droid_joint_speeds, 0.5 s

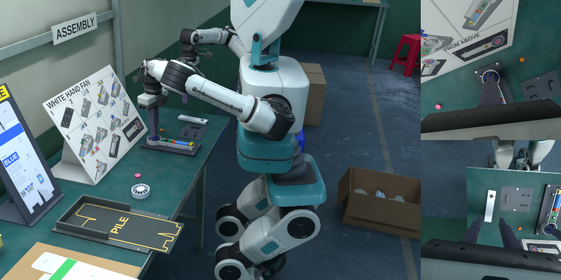R joints 116 69 -97 126 -72 99 78, 338 -279 108, 1 0 -100, 33 94 0, 48. L joints 113 -1 -111 78 117 -76 43, 450 -53 52, 1 -1 -100, -47 -88 0, 0. Torso joints 232. Base. Camera 235 1311 755, 0 -88 -47, -100 -2 4

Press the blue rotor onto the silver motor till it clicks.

[-0.09, 0.15, -0.21, 0.30, -0.23, -0.23, 0.10, 0.62, 0.23, 0.25, 0.10, 0.17, 0.12, -0.17, -0.06, 0.69, 0.003, 0.000, 0.000, 0.000]
